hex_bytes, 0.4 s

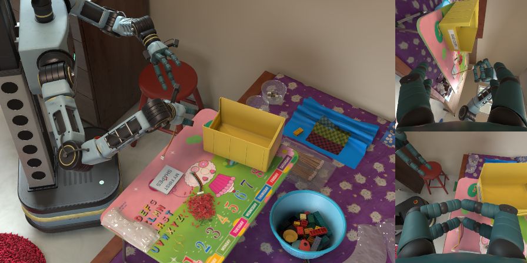R -51 1370 1308, 31 68 66, 90 0 -43, 0, tips 19 -6 108, 19 7 109, -19 9 110, -19 -9 110. L -93 1381 1496, 48 31 -82, 16 -95 -27, 112, tips 19 66 131, 19 -66 131, -19 -66 131, -19 66 131. Camera 2259, 0 75 67, 100 0 0

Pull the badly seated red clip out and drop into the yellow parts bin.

76D800BB580D71C7FAFEF8008008008008008008008008008008008008018007FF800800800000800800800800800800800800800800800800
